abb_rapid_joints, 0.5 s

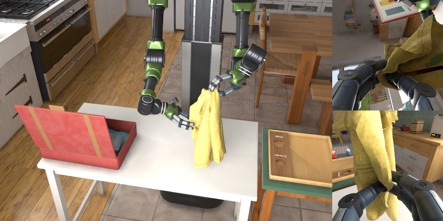R joints -6 24 59 76 -96 -5, 635 63 266, 44 87 -21, 90 -43 9, 0, tips 0 -5 146, 12 4 147, -12 4 148. L joints 12 18 114 31 -106 -56, 630 151 458, 56 -79 -25, 0 29 -96, 0, tips 0 3 145, 12 -8 147, -12 -8 147. Torso joints 767. Base. Camera 1936 265 1232, -80 -20 -56, -23 97 -1
T_ROB_R: MoveAbsJ [-6.5,23.7,59.3,76.1,-95.9,-5.0], vmax, fine, tool0;
T_ROB_R: g_MoveTo 0.0;
T_ROB_R: Set_thumb [0.0,-5.5,145.9];
T_ROB_R: Set_index [11.5,4.3,146.7];
T_ROB_R: Set_middle [-11.5,4.0,147.8];
T_ROB_L: MoveAbsJ [11.5,17.6,113.9,31.1,-106.4,-56.1], vmax, fine, tool0;
T_ROB_L: g_MoveTo 0.0;
T_ROB_L: Set_thumb [0.0,3.4,145.1];
T_ROB_L: Set_index [11.5,-8.0,146.8];
T_ROB_L: Set_middle [-11.5,-8.4,147.4];
Set_torso [767.2];
Set_base [0.0,0.0,0.0];

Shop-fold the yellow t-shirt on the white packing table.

T_ROB_R: MoveAbsJ [-3.4,18.3,78.3,64.4,-96.4,1.5], vmax, fine, tool0;
T_ROB_R: Set_thumb [0.0,26.5,124.5];
T_ROB_R: Set_index [11.5,-20.4,132.2];
T_ROB_R: Set_middle [-11.5,-23.9,131.2];
T_ROB_L: MoveAbsJ [11.6,17.3,112.4,31.8,-105.7,-54.8], vmax, fine, tool0;
T_ROB_L: Set_thumb [0.0,-27.2,124.0];
T_ROB_L: Set_index [11.5,16.2,133.6];
T_ROB_L: Set_middle [-11.5,18.0,132.9];
Set_base [-0.3,0.0,0.0];
